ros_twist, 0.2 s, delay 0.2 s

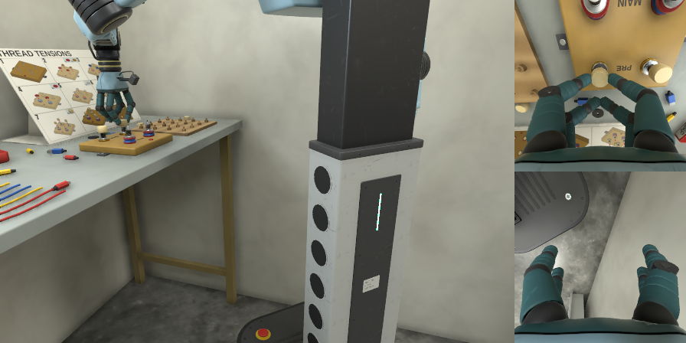R 134 -260 528, 22 -1 -98, 88 -42 20, 112, tips 19 -66 131, 19 66 131, -19 66 131, -19 -66 131. L 440 444 907, 0 0 -100, -68 74 0, 19, tips 19 17 131, 19 -18 131, -19 -6 127, -19 7 127. Base. Camera -653 503 1076, 86 -40 -31, -43 -91 -1

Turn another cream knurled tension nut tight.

right_twist: {linear: {x: 0.000, y: 0.002, z: 0.001}, angular: {x: 0.00, y: 0.00, z: 0.00}}
right_gripper: {position: 0.112}
right_thumb: {thumb_x: 0.000, thumb_y: 0.000, thumb_z: 0.000}
right_index: {index_x: 0.000, index_y: 0.000, index_z: 0.000}
right_middle: {middle_x: 0.000, middle_y: 0.000, middle_z: 0.000}
right_ring: {ring_x: 0.000, ring_y: 0.000, ring_z: 0.000}
left_twist: {linear: {x: -0.005, y: -0.038, z: 0.000}, angular: {x: 0.00, y: 0.00, z: -2.10}}
left_gripper: {position: 0.004}
left_thumb: {thumb_x: 0.000, thumb_y: 0.000, thumb_z: 0.000}
left_index: {index_x: 0.000, index_y: 0.000, index_z: 0.000}
left_middle: {middle_x: 0.000, middle_y: 0.000, middle_z: 0.000}
left_ring: {ring_x: 0.000, ring_y: 0.000, ring_z: 0.000}
cmd_vel: {linear: {x: 0.000, y: 0.000}, angular: {z: 0.00}}
